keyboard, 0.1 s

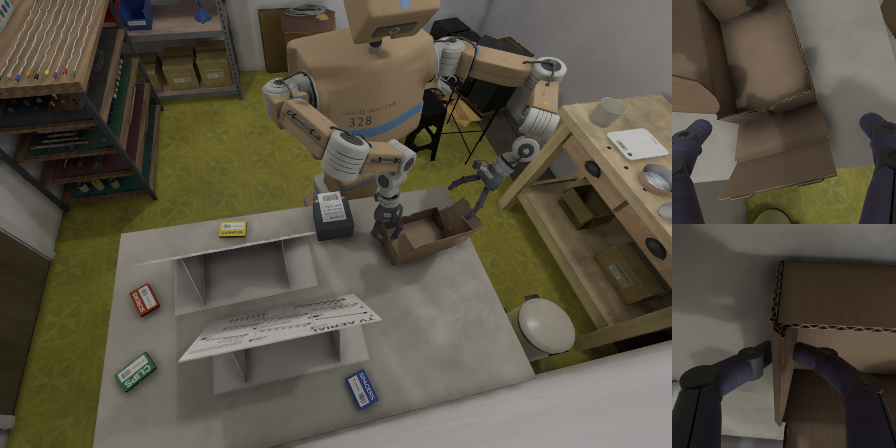R 218 935 512, 9 93 -36, 95 3 32, 8, tips 0 -12 144, 0 12 144. L 448 846 614, -53 82 -22, -11 19 98, 122, tips 0 71 146, 0 -68 147. Base. Camera 973, 5 85 52, 100 -6 0

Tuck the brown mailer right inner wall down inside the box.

R> x7 L> a4 w1 k3 e3 l2 x13 thumb 0 -3 0 index 0 3 1
